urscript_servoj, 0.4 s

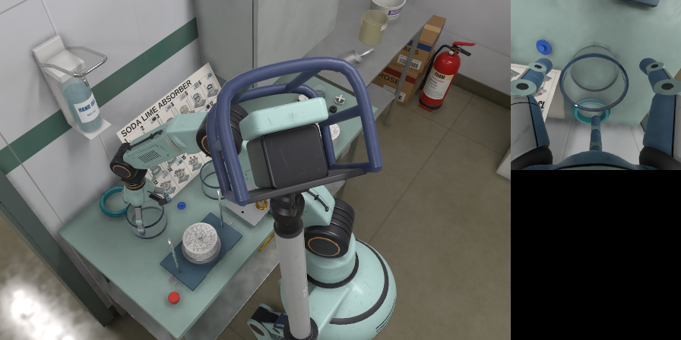R joints -21 32 91 -4 48 -46, 488 193 95, 0 0 -100, 36 93 0, 136, tips 0 -76 147, 66 38 147, -66 38 146. Torso joints 247. Base. Camera -225 551 1283, 37 -47 -80, -78 -62 0
servoj([-0.3642, 0.5607, 1.5957, -0.0719, 0.8350, -0.7982])
rq_move(10)
set_thumb([0.000, -0.076, 0.147])
set_index([0.066, 0.038, 0.147])
set_middle([-0.066, 0.038, 0.146])
set_torso([0.247])
set_base([0.000, 0.000, 0.0000])

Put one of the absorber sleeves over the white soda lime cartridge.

servoj([-0.3589, 0.5697, 1.5803, -0.0709, 0.8392, -0.8045])
rq_move(11)
